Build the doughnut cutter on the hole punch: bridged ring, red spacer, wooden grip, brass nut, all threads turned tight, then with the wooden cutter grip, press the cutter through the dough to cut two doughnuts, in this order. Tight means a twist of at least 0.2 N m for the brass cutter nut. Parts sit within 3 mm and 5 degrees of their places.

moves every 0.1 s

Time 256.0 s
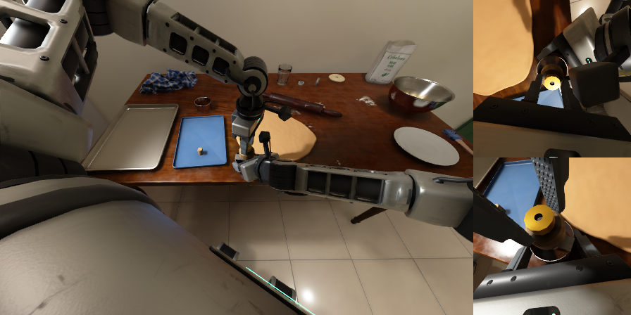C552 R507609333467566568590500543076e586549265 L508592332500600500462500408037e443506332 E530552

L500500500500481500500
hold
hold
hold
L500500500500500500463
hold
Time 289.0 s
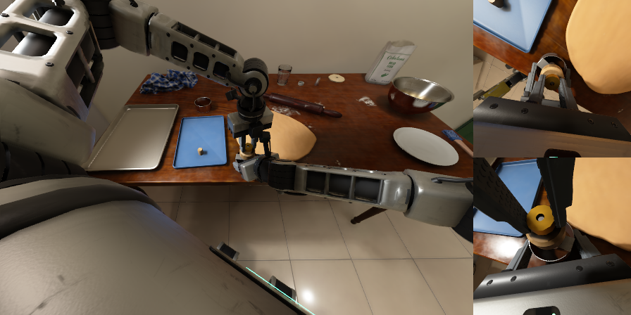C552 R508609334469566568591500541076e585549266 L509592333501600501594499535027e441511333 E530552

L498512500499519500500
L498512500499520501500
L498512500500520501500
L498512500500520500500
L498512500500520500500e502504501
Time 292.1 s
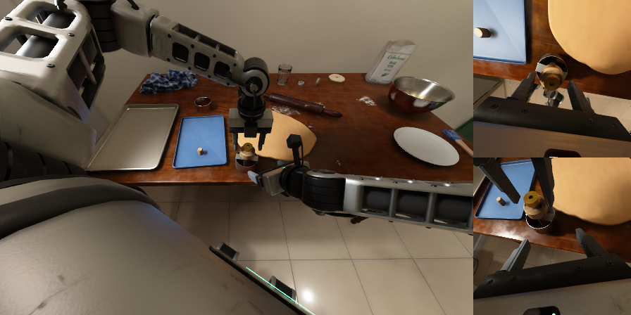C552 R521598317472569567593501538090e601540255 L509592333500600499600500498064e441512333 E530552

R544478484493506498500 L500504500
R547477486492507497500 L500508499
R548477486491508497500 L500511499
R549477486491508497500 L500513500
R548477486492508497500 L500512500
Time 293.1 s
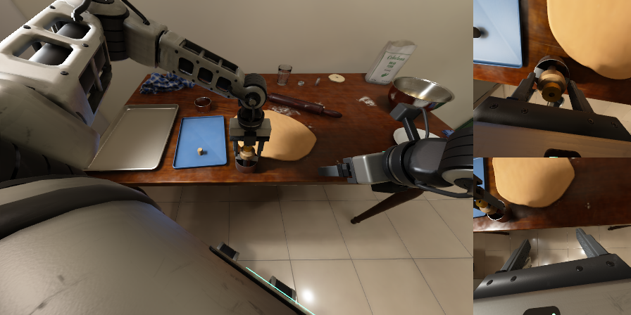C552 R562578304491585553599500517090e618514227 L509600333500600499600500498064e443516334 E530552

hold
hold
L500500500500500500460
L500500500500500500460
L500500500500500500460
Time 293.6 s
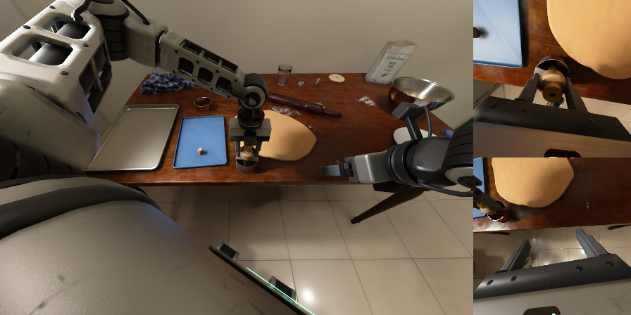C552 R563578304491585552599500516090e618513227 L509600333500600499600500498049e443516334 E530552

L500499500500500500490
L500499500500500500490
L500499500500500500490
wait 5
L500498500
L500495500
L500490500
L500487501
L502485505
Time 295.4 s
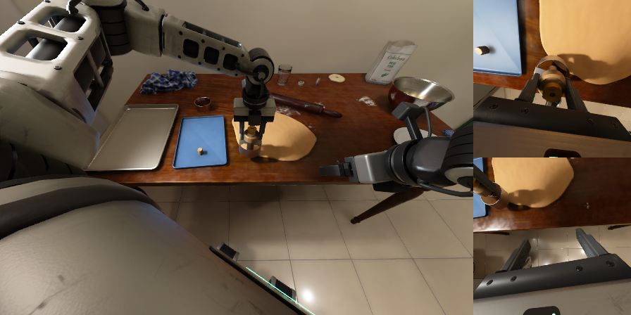C552 R563578304491585552599500516090e618513227 L512591343500600499600500498049e445514334 E530552

L510502538e518504502
L509503534e518506502
L507507526
L506510519
L503511510
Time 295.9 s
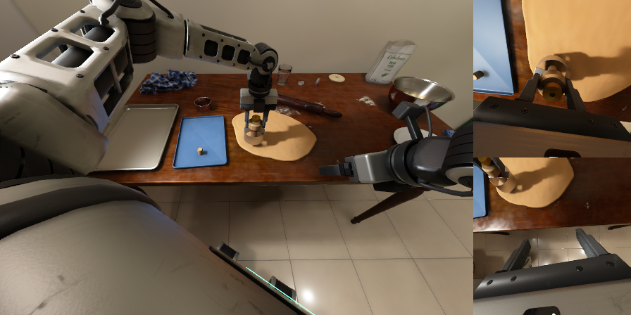C552 R563578304491585552599500516090e618513227 L517595362500600499600500498049e454518335 E530552

L501511504
L500510501
L501508500
L500508500
L500511500
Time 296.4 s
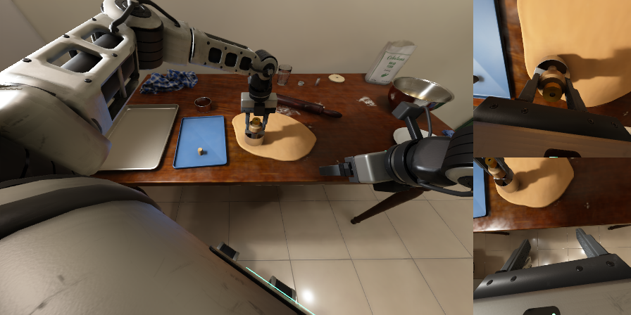C552 R563578304491585552599500516090e618513227 L517598363500600499600500498049e455520336 E530552

L500514500
L499516500
L499517500
L498517499500500500500
hold
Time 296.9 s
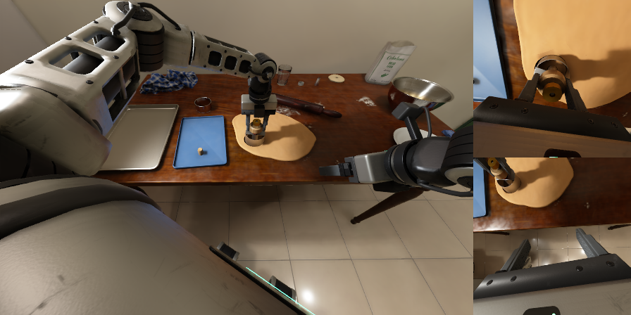C551 R563578304491585552599500516090e618514227 L518600364502600501600498498049e455521336 E530552

L497516499
hold
hold
hold
hold
hold
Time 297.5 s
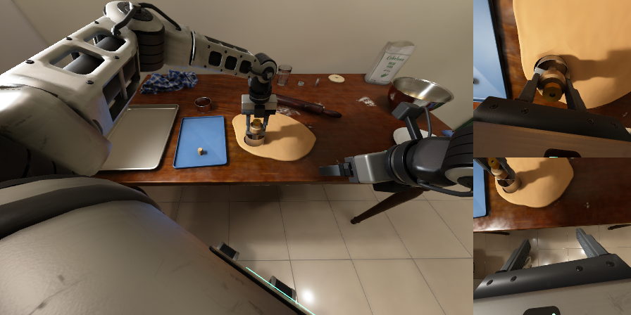C551 R563578304491585552599500516090e618513227 L518600364502600501600498498049e455521336 E530552

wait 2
L497516498
L497517498
L497519498
L497520498
R500501502
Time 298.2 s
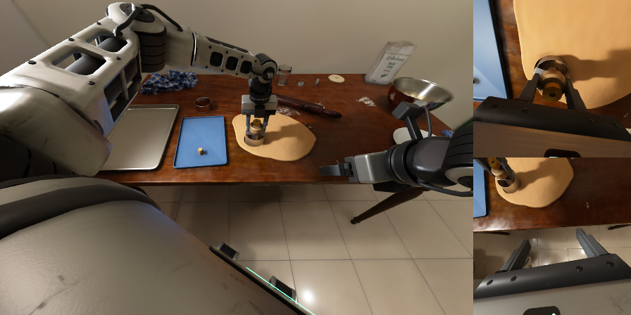C551 R563578304492585553599500516090e618513228 L518600364501600500600499498049e456522336 E530552

R500501502499500500500
hold
hold
L496518498
L496515498
L497510498
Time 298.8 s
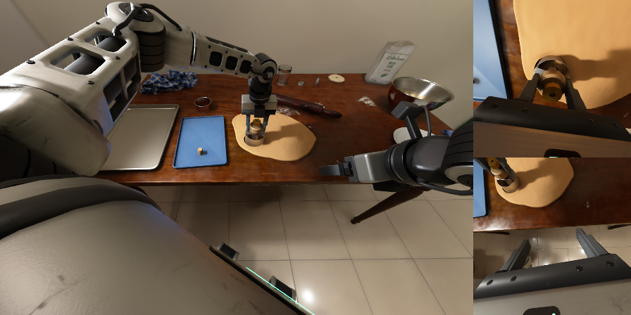C552 R562578304492585552599500516090e618513228 L518600364501600500600499498049e456522336 E530552

L497503498
L497494498
L499485499
L506480498
L512483496
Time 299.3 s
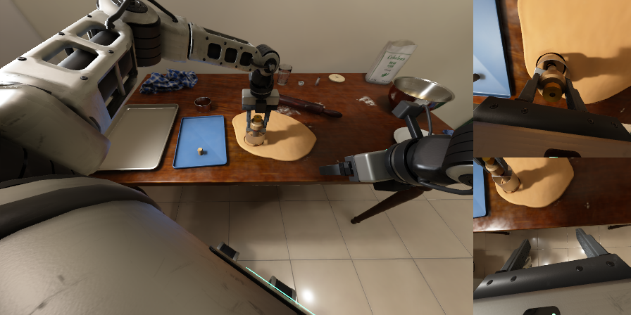C552 R562577304492585552599500516090e618513227 L519594362500600500600500498049e455519335 E530552

L521488493
L528492490
L533497488e530500497
L535502487e532501495
L530507489e528505495
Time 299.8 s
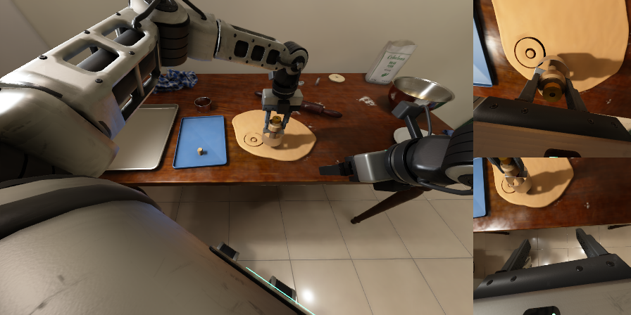C552 R562578304492585552599500516090e618513227 L535593356500600500600500498049e468518333 E530552

L522509493e522508496
L512511496e512506497
L505512498
L502511499
L500509500
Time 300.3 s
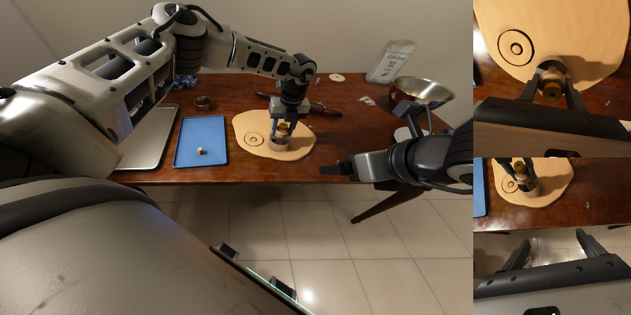C552 R562577304492585552599500516090e618513227 L540598355500600500600500498049e475521332 E530552

L500508500
L500511500
L499514500
L499517500
L499520500
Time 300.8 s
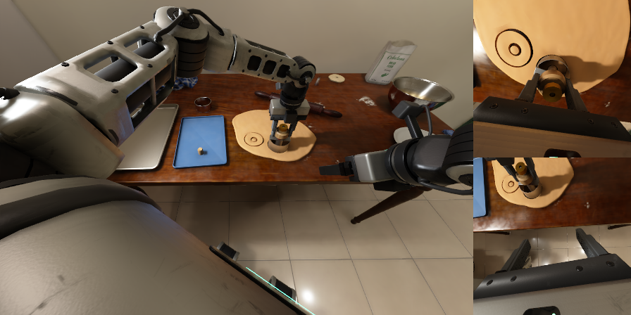C552 R562577304492585552599500516090e618513227 L541600355501600501600499498049e475523332 E530552

L498518499
L498519499
L498520499
L497521499
hold
L497522499
hold
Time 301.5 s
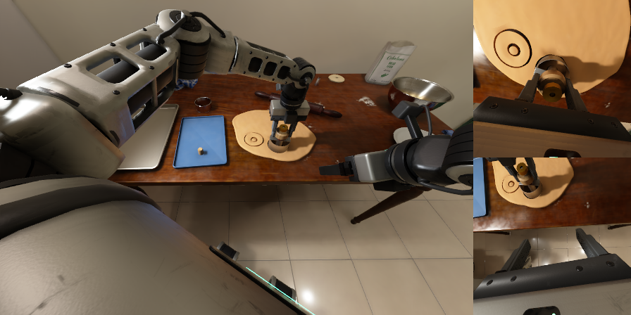C551 R563577304492585552599500516090e618513228 L541600356501600500600499498049e476523332 E530552

hold
hold
hold
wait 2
L496519498
L496517498
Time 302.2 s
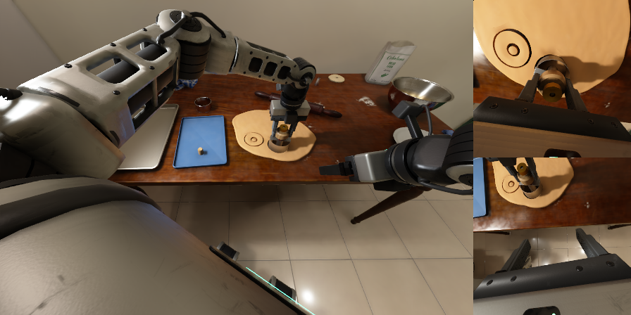C551 R562577304492585552599500516090e618513228 L541600356501600500600499498049e476523332 E530552

L496511499
L496505499
L497496499
L497488499
L496481498
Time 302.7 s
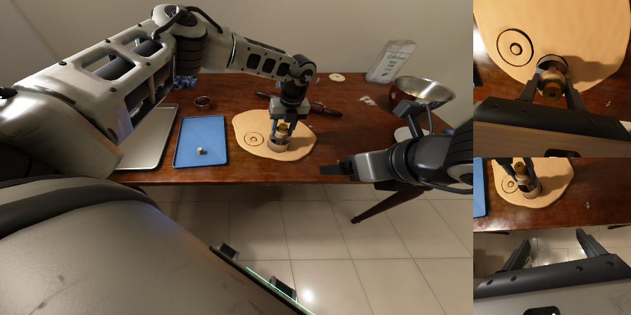C552 R562577304492585552599500516090e618513227 L540597355500600500600500498049e474521332 E530552

L491483494
L485486489
L479490484
L472495480
L467498477
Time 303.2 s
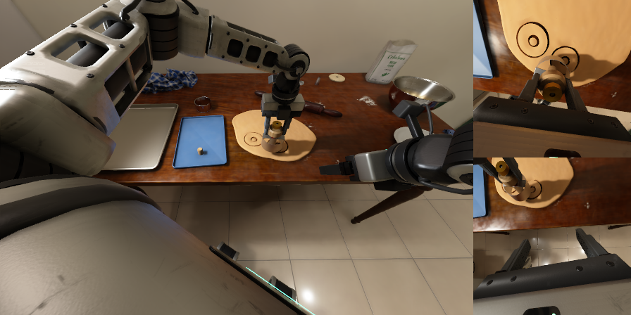C552 R562577304491585552599500516090e618513227 L530591348501600500600499498049e462515334 E530552

L465499475e465490501
L465500475e467490499
L468502476
L471505479
L478508484
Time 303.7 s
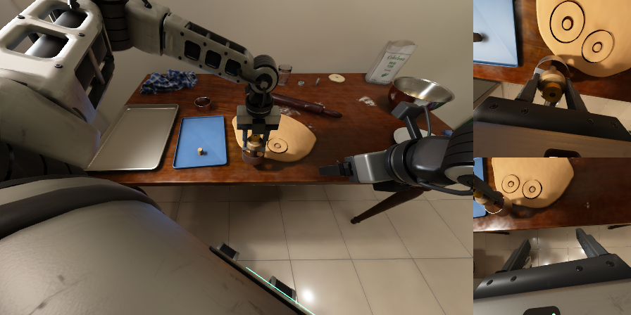C552 R562578304491585552599500516090e618513227 L512593335501600500600499498049e445512334 E530552

L484511488
L491513493
L496514497
L499511500
L500507500
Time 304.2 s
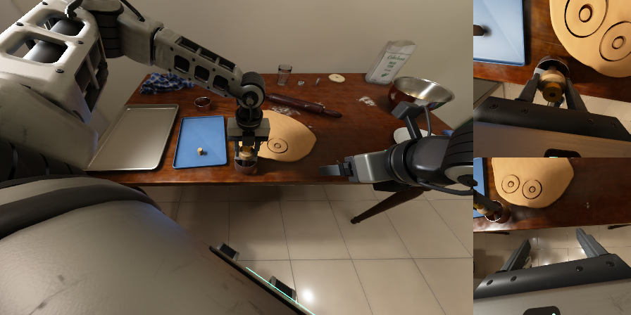C552 R562578304492585552599500516090e618513227 L508599332500600500600500498049e441515334 E530552

L500504500
hold
hold
L500502500500500500515
hold
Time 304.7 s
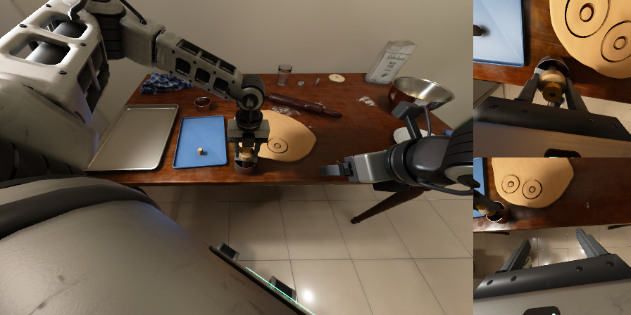C552 R562578304492585552599500516090e618513227 L508600332500600500600500498064e442516334 E530552

hold
hold
L500498500
L500496500
L500490500
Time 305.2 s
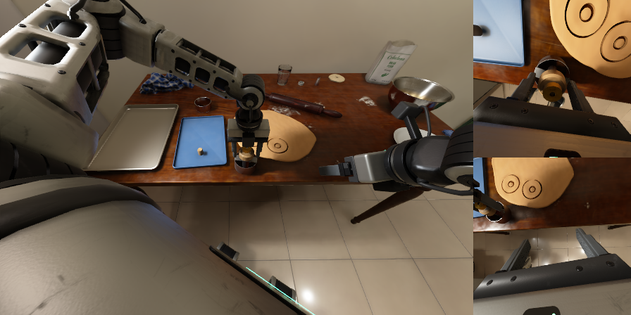C552 R562578304492585552599500516090e618513227 L507599332500600500600500498064e442515334 E530552

L500483500
L500476500e496487497
L499469499e494483495
L497463496
L494461491
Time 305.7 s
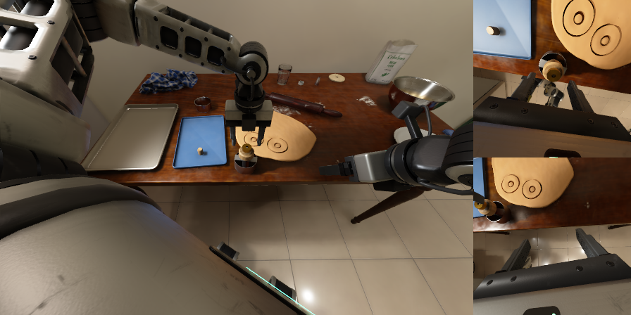C552 R562577304491585552599500516090e618513227 L507583330500600500600500498064e438508332 E530552

L492463489
L491469488
L491477489
L494484492
L496491496
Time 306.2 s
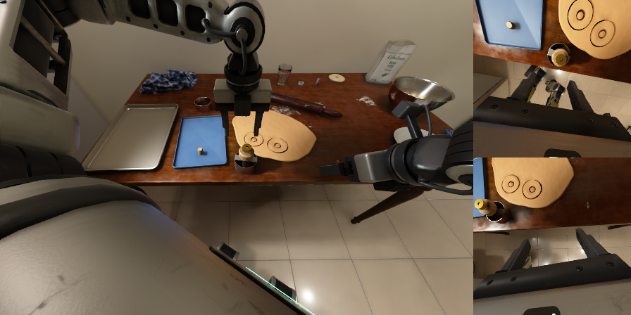C552 R562577304492585552599500516090e618513227 L503569325500600500600500498064e431503328 E530552

L498497498
hold
hold
hold
hold
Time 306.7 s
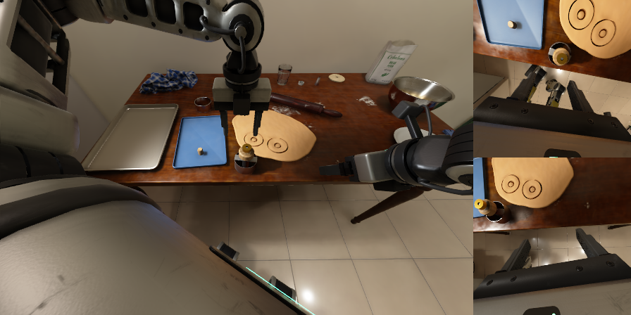C552 R562578304492585552599500516090e618513227 L502569325500600500600500498064e431503328 E530552

hold
hold
hold
hold
hold
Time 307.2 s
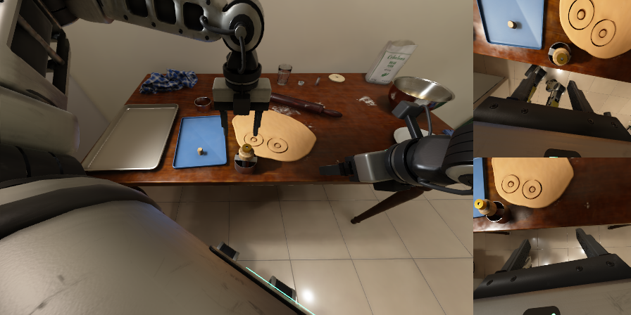C552 R562578304492585552599500516090e618513227 L502569325500600500600500498064e431503328 E530552

done
